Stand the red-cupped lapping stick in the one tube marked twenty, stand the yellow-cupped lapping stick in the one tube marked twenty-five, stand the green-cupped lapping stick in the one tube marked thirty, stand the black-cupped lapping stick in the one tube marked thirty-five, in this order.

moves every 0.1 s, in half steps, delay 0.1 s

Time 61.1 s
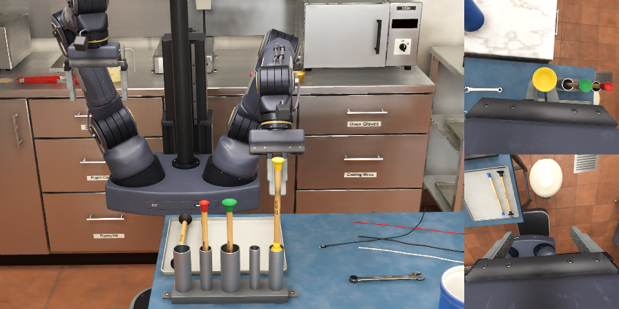C524 R424621608500600500400500501110e396592675 L524651541500586448400500499010e531604650

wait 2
L500518504
L500542504
L500562502
L500572502
L500570502
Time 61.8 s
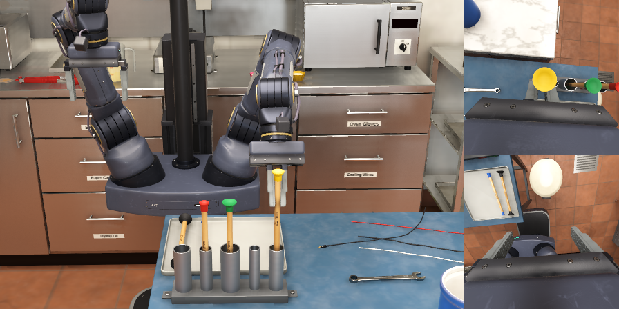C524 R424621608500600500400500501110e396592675 L524664541500586449400500499010e532604649

L500558502
L500542504
L500524504500500500525
L498510502
hold
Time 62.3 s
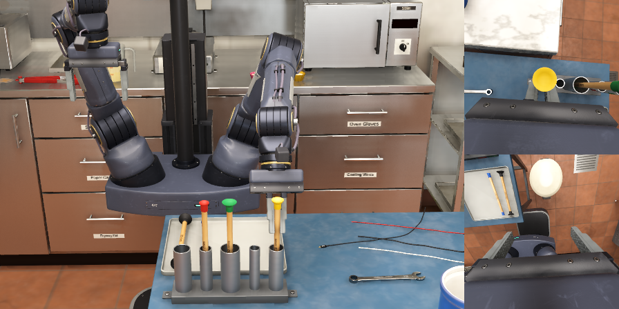C524 R424621608500600500400500501110e396592675 L524674541500586448400500499010e532606648

hold
L500498502
hold
hold
hold
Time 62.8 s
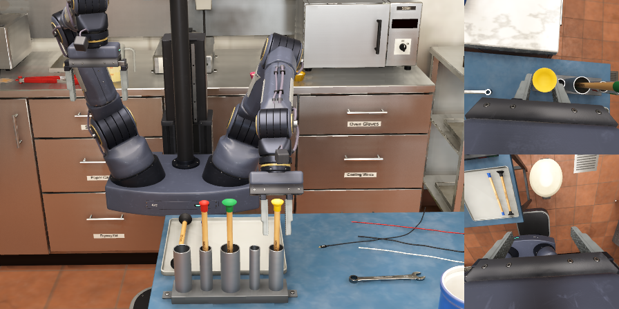C524 R424621608500600500400500501110e396592675 L524674541500586448400500500035e532606648

L499498524
L496498544
L481496553
L461498552
L436498533
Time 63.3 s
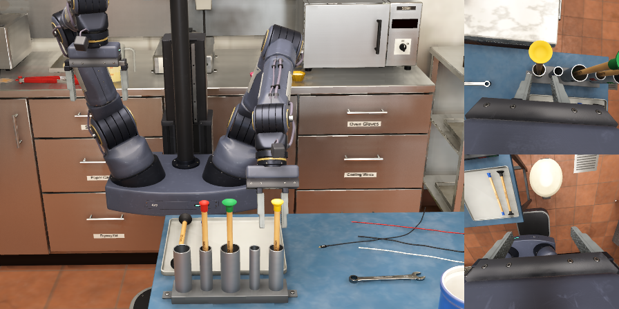C524 R424621608500600500400500501110e396592675 L518674552500586448400500499035e532600656

L419500510
L420500500
L432500499e475504483
L450498500
L470498501
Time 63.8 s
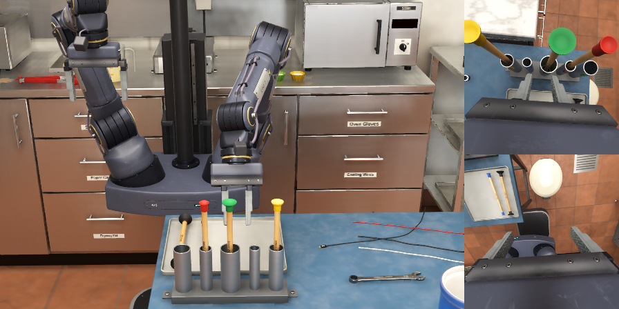C524 R424621608500600500400500501110e396592675 L501674552500586449400500499035e524600653

L484498501
L496498502
hold
hold
L501498476500502500500
L500498452500502500486
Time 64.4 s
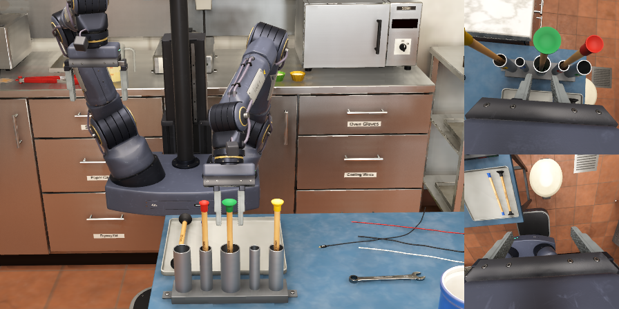C524 R424621608500600500400500501110e396592675 L499674548500586448400500500035e523601651

L500500450
L502498464
L501498482
hold
hold
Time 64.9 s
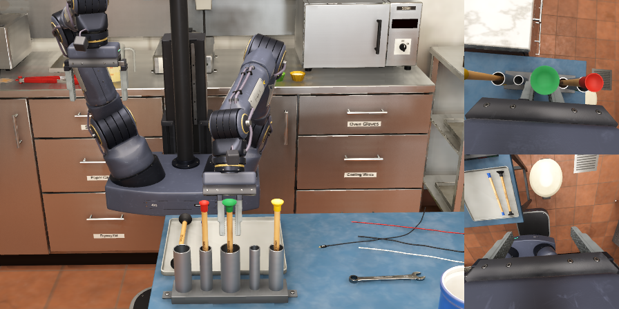C524 R424621608500600500400500501110e396592675 L500674541500586449400500500021e522606645

L500496502498500500478
hold
L500498502500500500500
hold
hold
hold
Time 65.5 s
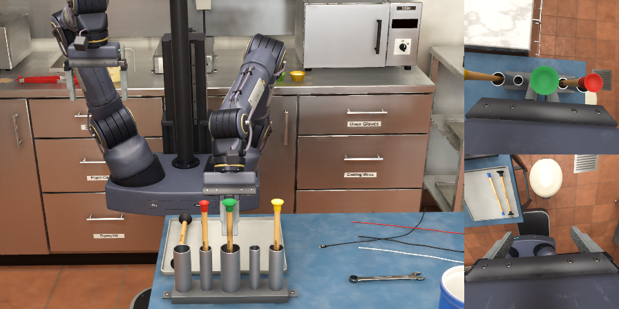C524 R424621608500600500400500501110e396592675 L500674541500586448400500500010e522606645

L500470502
L500440502
L500414504
L500400504
L500392502
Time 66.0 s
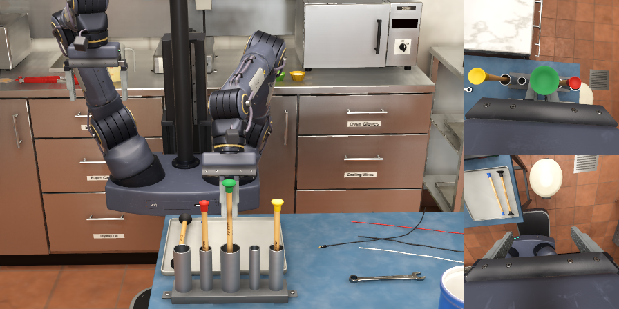C524 R424621608500600500400500501110e396592675 L499657541500586448400500500010e521604647

L500398506
L493430528
L485466553
L463488566
L437490565
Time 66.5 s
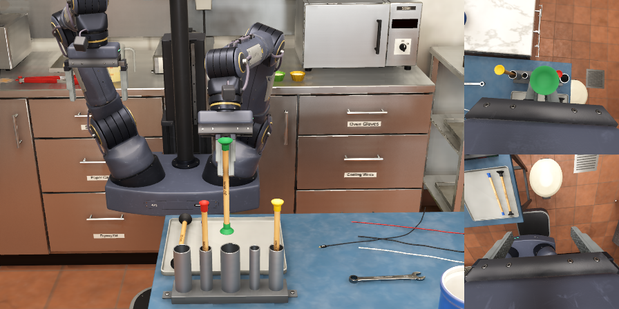C524 R424621608500600500400500501110e396592675 L494642552500585448400500500010e521599655

L412498536
L404506497
L424510454
L451512430
L479518441
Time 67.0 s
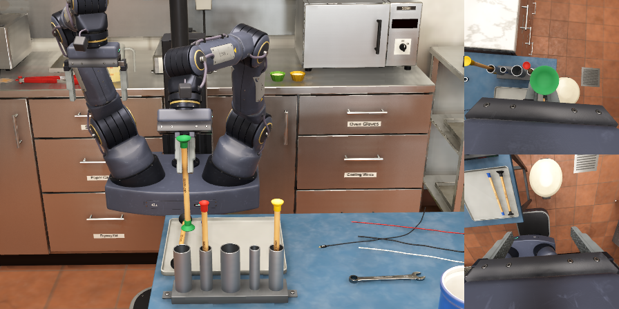C524 R423622607500600500400500501110e396592675 L475644544500586449400500500010e508604647

L492520466
L497512486498500500500
L500506498
L502502502
hold
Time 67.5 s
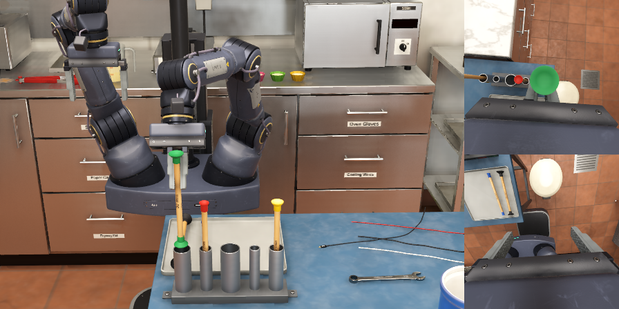C524 R423621608500600500400500501110e396592675 L474647541500586448400500500010e506607642

hold
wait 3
L502504504
L502508504
L502510502
L500508498
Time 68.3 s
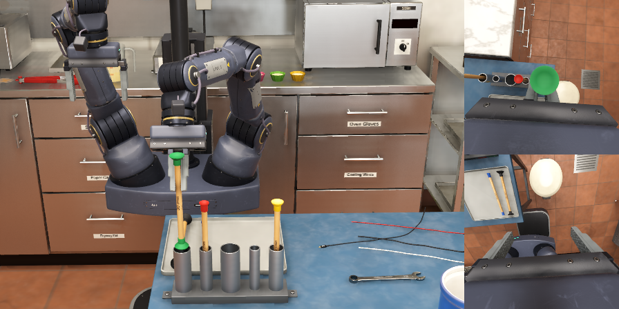C524 R423621608500600500400500501110e396592675 L474649541500586448400500500010e506607643

L500508498
L502508500
L502508502
hold
L500500502
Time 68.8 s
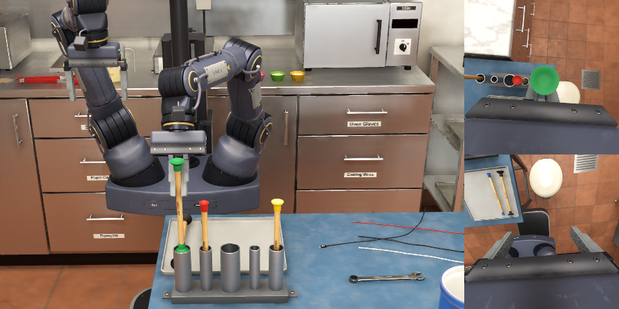C524 R423621608500600500400500501110e396592675 L474651541500586449400500500010e506607642

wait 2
L502518504
L502542504
L502562502
L500572502
L500568502
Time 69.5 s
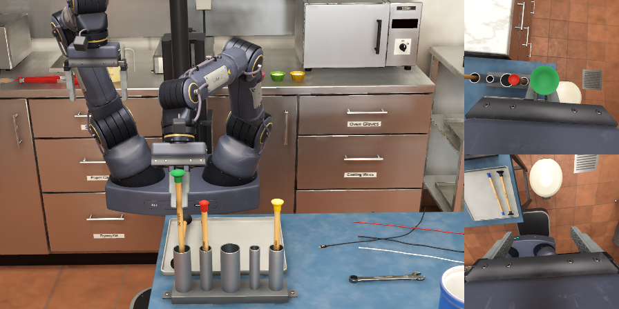C524 R423621608500600500400500501110e396592675 L474662541500586449400500500010e507607642

L500558502
L500542502
L502526502500500500525
L502510502
hold
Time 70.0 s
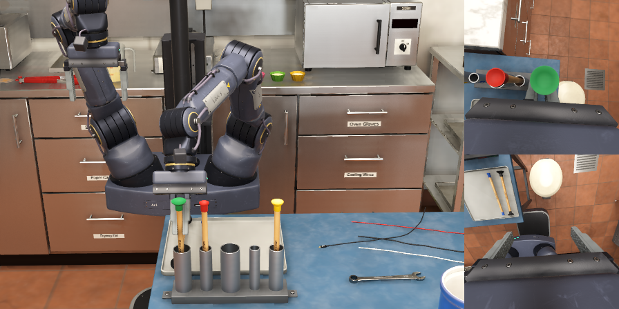C524 R423621608500600500400500501110e396592675 L474674541500586449400500500010e507609641

hold
hold
hold
hold
hold
L501500530
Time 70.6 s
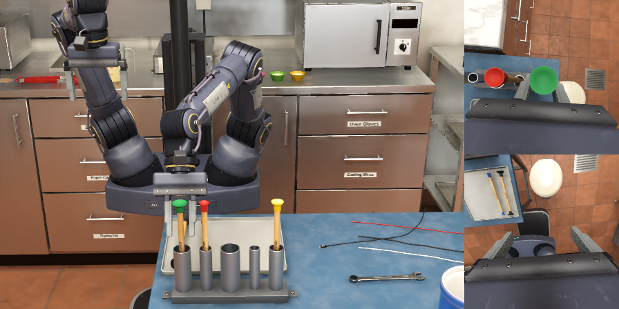C524 R423621608500600500400500501110e396592675 L474674541500586449400500500035e507609641

L499500560500496502500
L496498572499486514500
L494502574501472530500
L495508568500454546500
L493510564501442558500
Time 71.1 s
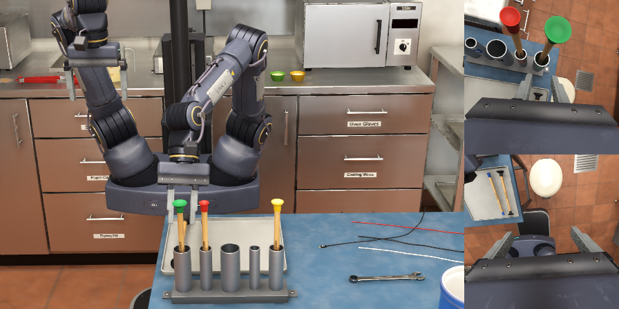C524 R423621608500600500400500501110e396592675 L473675558494585448404480480035e512599654

L491510566501436566500
L491508566501434568500
L491508562501436564500
L493512560501434566500
L493514558501434566500
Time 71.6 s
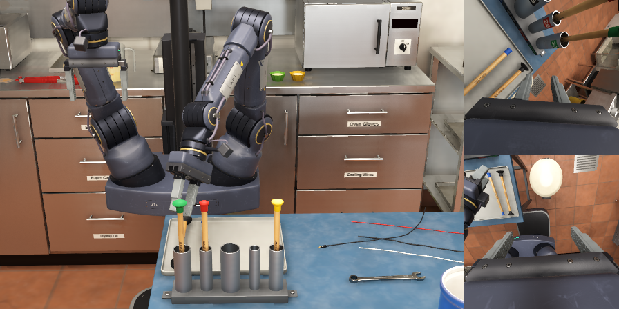C524 R424621608500600500400500501110e396592675 L471679576477574437468433433035e513592670

L493516562503434566500
L493516562501436564500
L497518562501436564500
L497520562501434566500
L499522562501434566500
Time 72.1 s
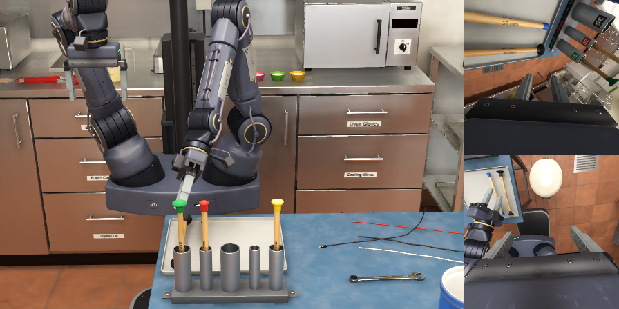C524 R423621608500600500400500501110e396592675 L469683591477562425544438435035e497589686

L499524562499434566500
L501528562499434566500e450512530
L503530560501434564500e476508509
L505530560503436562500e492502492
L504524550502448550500e497502486
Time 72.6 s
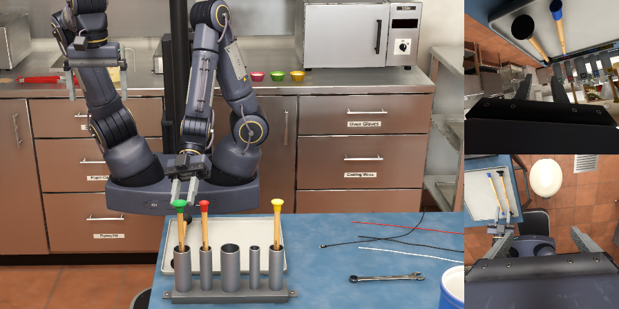C524 R423621607500600500400500501110e396592675 L469691607492552415597484481035e487591692

L504518536500464534500
L501510520501480518500
hold
hold
hold
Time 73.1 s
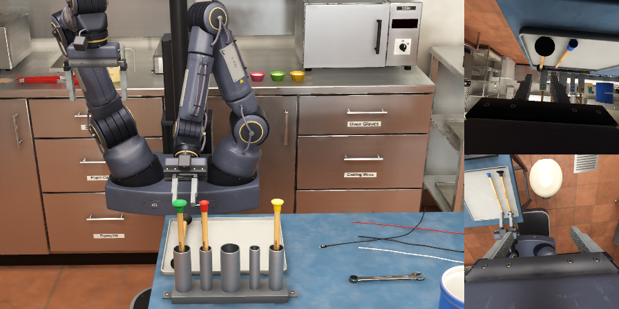C524 R423621607500600500400500501110e396592675 L470693612499552414600500498035e485592692

hold
L501518484500500500494e490508453
L502540464e480520411
L502552452e479530391
L500552456e487536395
L500542466500502502493e498532414
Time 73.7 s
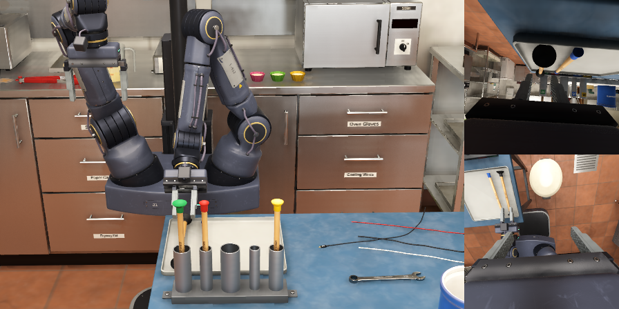C524 R423621607500600500400500501110e396592675 L470704602499552414600500499029e481598671

L501530476e503528438
L503516488e504516464
Le503506486
L500498502
L500498502500500500478
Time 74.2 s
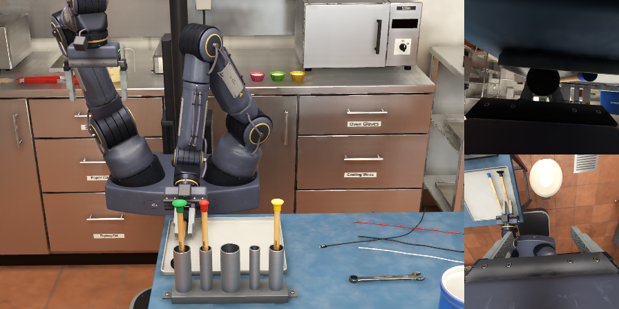C524 R423621608500600500400500501110e396592675 L470708599498552414600500498022e481601662

hold
hold
hold
hold
hold
L502472500e538482504
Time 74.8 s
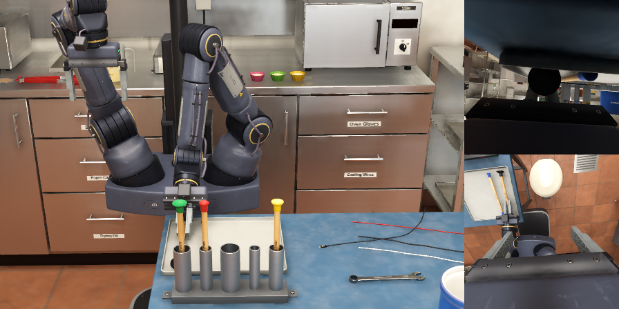C524 R423621608500600500400500501110e396592675 L469708599498552414600500498011e481601662

L504446496498504496500e567466519
L513434485499522478500
L517436473500544456500
L520436463499554446500
L524440461499558442500
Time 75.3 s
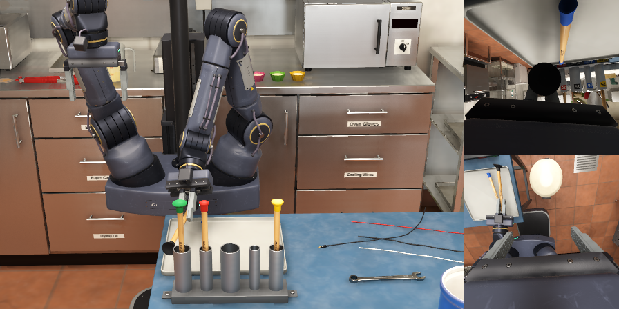C524 R423621608500600500400500501110e396592675 L472692593489553416592474471011e502592671

L526440461499560440500
L526440461499558442500
L524440461499558442500
L524440461499560440500
L526442463499558440500
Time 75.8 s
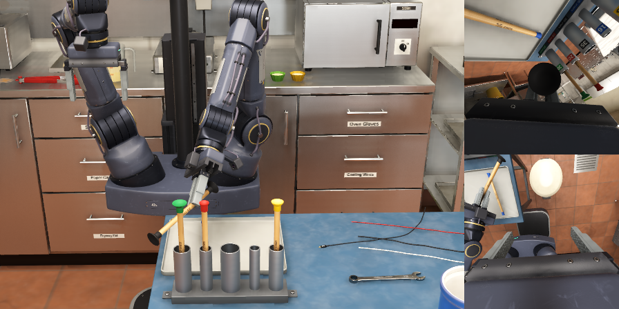C524 R423621608500600500400500501110e396592675 L480675581476564427529433432011e513588682

L528444463499558442500e518500499
L528446461499558442500e531504484
L532448462499558442500
L530450463499558442500
L530450463499558440500
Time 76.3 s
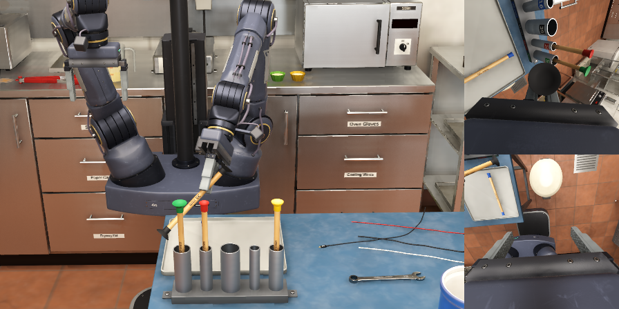C524 R424621607500600500400500501110e396592675 L487662571477575438460435435011e518589678

L530450461499558440500
L530450461499558440500
L532450462499558442500
L532448460499560440500
L528454455499558442500
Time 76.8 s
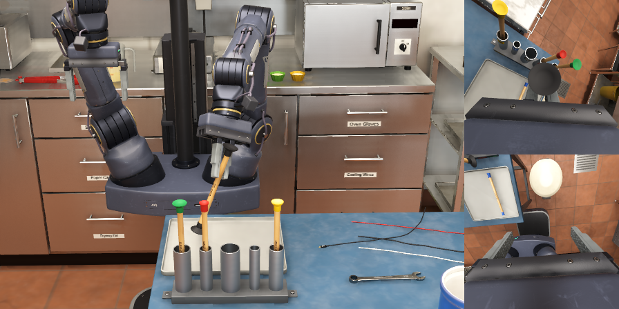C524 R424621608500600500400500501110e396592675 L496648560491584447407474474011e516592668

L524462451499554446500
L517478439500532466500
L511492432
L505506444
L502514466
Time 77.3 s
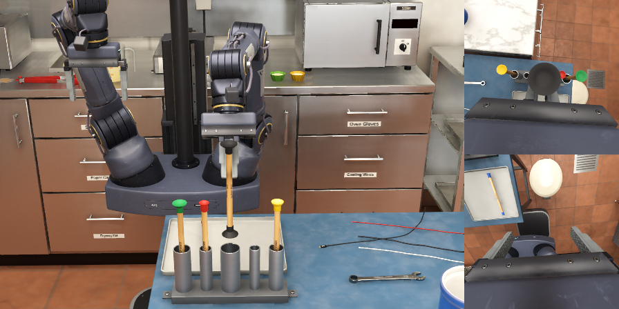C524 R423621607500600500400500501110e396592675 L500644544500586449400500499011e510600651

L501512488
L500508498
L500502502
L500500502500502500500
hold
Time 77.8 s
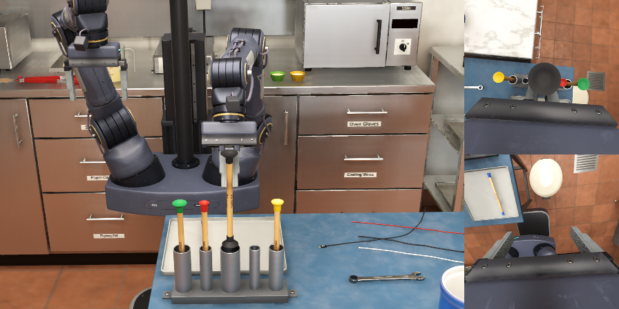C524 R423621608500600500400500501110e396592675 L500646542500586448400500500011e510601650

hold
hold
L500502504
L500508506
L500510504
L500508500
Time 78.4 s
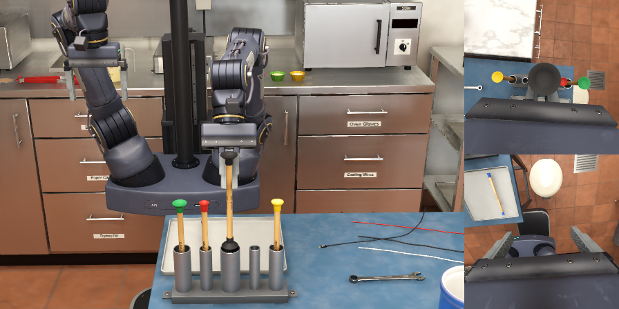C524 R424621608500600500400500501110e396592675 L500648542500586448400500500011e510601650

L500508498
L502508498
L502508502
hold
hold
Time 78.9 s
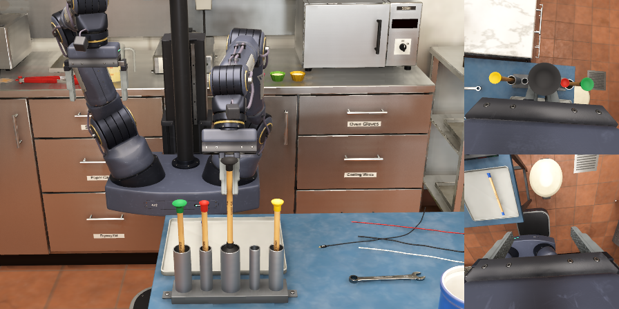C524 R424621608500600500400500501110e396592675 L500650541500586448400500500011e510601650

L500502502
L500520502
L500540502
L502560502
L502572502
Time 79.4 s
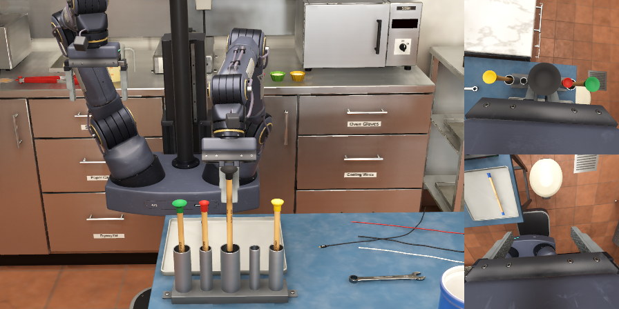C524 R423621608500600500400500501110e396592675 L500659541500586448400500500011e510602649

L500570502
L500560502
L500542504
L500528504500500500525
L500512502
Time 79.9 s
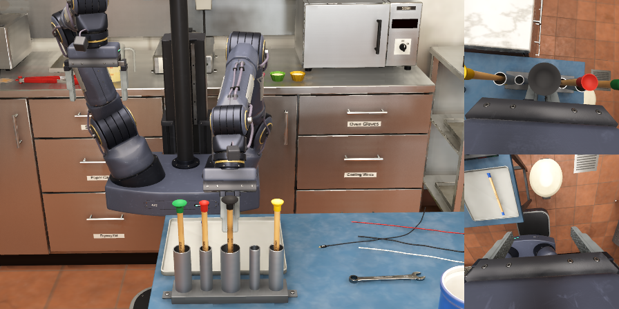C524 R424621608500600500400500501110e396592675 L500673541500586448400500500011e510603647

hold
hold
hold
hold
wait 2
L501498524
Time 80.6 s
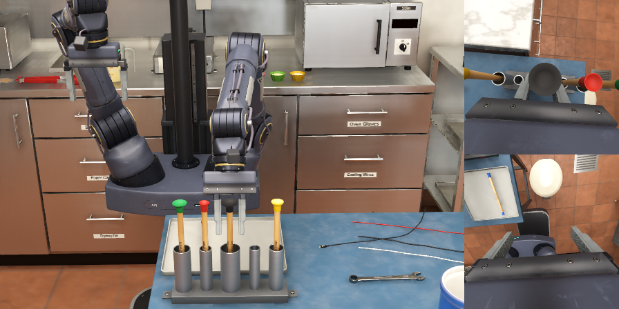C524 R423621608500600500400500501110e396592675 L500674541500586448400500500036e510603647

L502496548e498474538
L499486568e501466554
L498474576
L500458578
L501444570
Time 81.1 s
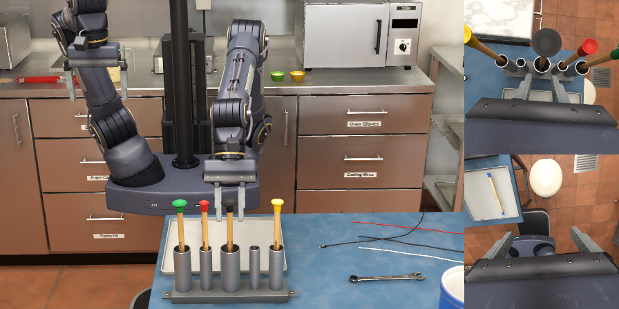C524 R423621608500600500400500501110e396592675 L500670556500585448400499500036e512594662

L501442564
L501448556
L500460542
L499474528
L499488516
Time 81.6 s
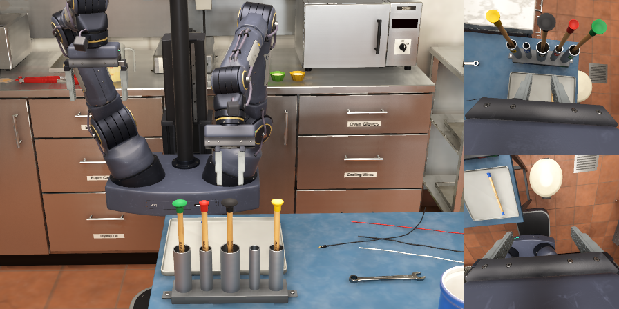C524 R424621608500600500400500501110e396592675 L500657570500585448400499500036e518590676

L500494506
hold
hold
hold
hold
